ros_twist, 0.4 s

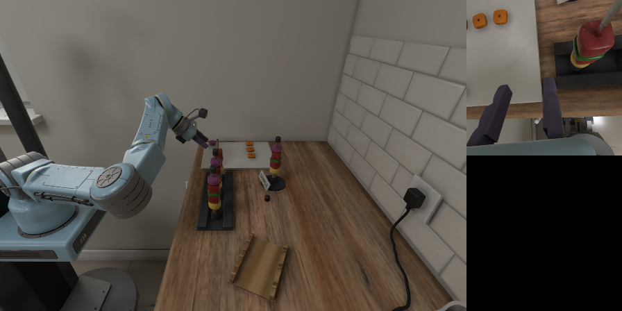R 568 168 126, 71 7 -70, 10 -99 1, 40. Camera 668 -561 503, 0 87 -50, 100 0 1

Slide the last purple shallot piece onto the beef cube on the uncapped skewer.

twist: {linear: {x: -0.010, y: 0.215, z: -0.059}, angular: {x: -0.02, y: 0.15, z: 0.28}}
gripper: {position: 0.040}
